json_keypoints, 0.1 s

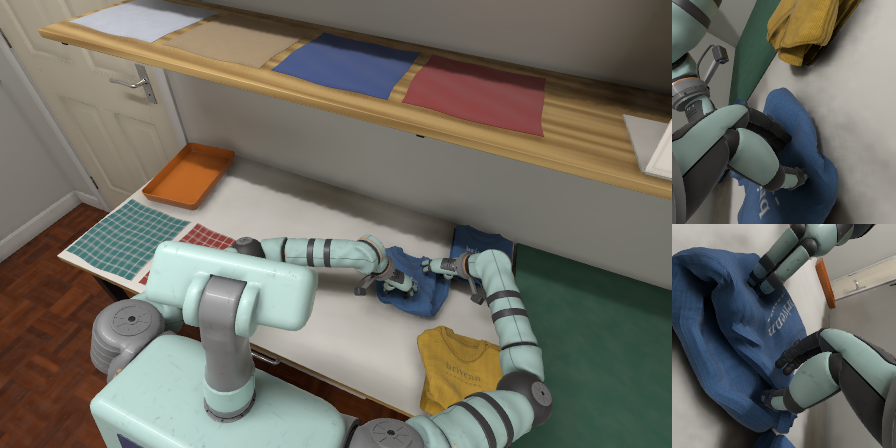R 640 -256 834, 32 5 -95, 0 100 6, 31, tips 13 18 105, 17 61 106, 4 61 106. L 539 -174 832, 21 0 -98, -17 98 -3, 35, tips 13 -15 105, 17 -64 106, 3 -63 105. Base. Camera 4 -168 1641, 64 22 -74, 38 -92 5
{"right": {"points": [601.3, -262.4, 947.2, 639.9, -281.3, 832.4, 640.0, -230.8, 835.2], "thumb": [12.9, 17.7, 104.7], "index": [17.5, 60.5, 105.6], "middle": [3.6, 61.3, 105.7]}, "left": {"points": [513.8, -174.4, 949.6, 533.8, -146.8, 831.3, 543.2, -201.3, 833.1], "thumb": [12.8, -15.3, 104.6], "index": [17.5, -63.5, 105.5], "middle": [3.4, -63.1, 105.1]}, "base": [0.0, 0.0, 0.000]}

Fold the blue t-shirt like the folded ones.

{"right": {"points": [601.5, -263.1, 942.2, 640.2, -282.2, 827.4, 640.3, -231.4, 830.3], "thumb": [13.0, 17.3, 104.7], "index": [17.4, 60.7, 105.7], "middle": [3.6, 61.4, 106.0]}, "left": {"points": [513.3, -174.0, 941.8, 533.3, -146.6, 823.5, 542.7, -200.9, 825.3], "thumb": [13.0, -15.8, 103.8], "index": [17.4, -63.3, 104.8], "middle": [3.4, -62.5, 105.2]}, "base": [-0.2, 0.0, 0.000]}
